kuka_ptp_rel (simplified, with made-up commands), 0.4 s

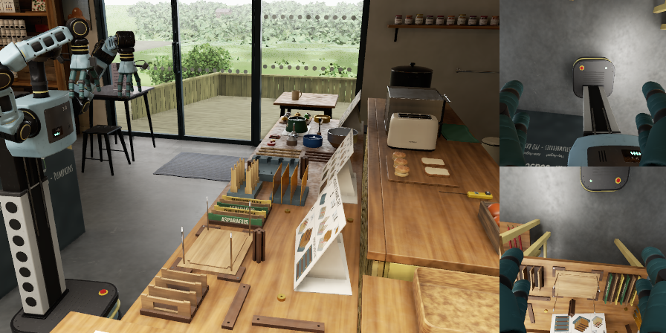R joints 166 34 -126 85 -34 111 132, 360 -199 1383, 0 0 -100, 0 100 0, 112, tips 19 -66 131, 19 66 131, -19 66 131, -19 -66 131. L joints 154 26 -119 87 -36 100 -39, 395 115 1324, 0 0 -100, 0 -100 0, 112, tips 19 66 131, 19 -66 131, -19 -66 131, -19 66 131. Torso joints 754. Base. Camera 1163 -1672 1676, -13 93 -35, 99 14 0

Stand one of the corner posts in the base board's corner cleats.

R: PTP_REL {A1 0.11, A2 0.06, A3 0.02, A4 0.11, A5 0.04, A6 0.01, A7 0.07}
L: PTP_REL {A1 0.10, A2 0.07, A3 0.03, A4 0.13, A5 0.03, A6 0.00, A7 0.07}
SET_base({forward 85.0, left 7.4, turn_left -4.68})
